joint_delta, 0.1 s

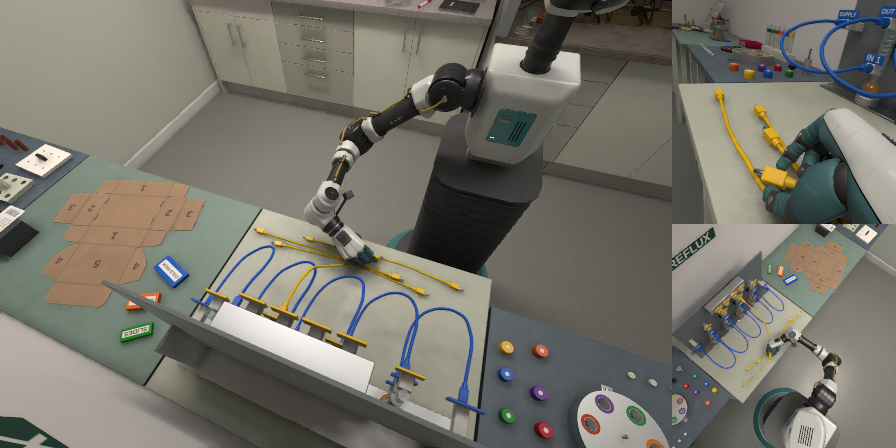R joints 4 49 99 111 -70 -39, 405 -259 842, -14 60 -79, 67 64 37, 8, tips 18 30 124, 15 64 125, 6 43 74, -10 40 66, -21 39 59. Torso joints 314. Base. Camera 859 -163 1679, -52 -24 -82, -37 93 -4

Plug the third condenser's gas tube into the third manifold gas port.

R495499503498504499498t498500501i500498500m500500500r500500501l500500500 B500500500
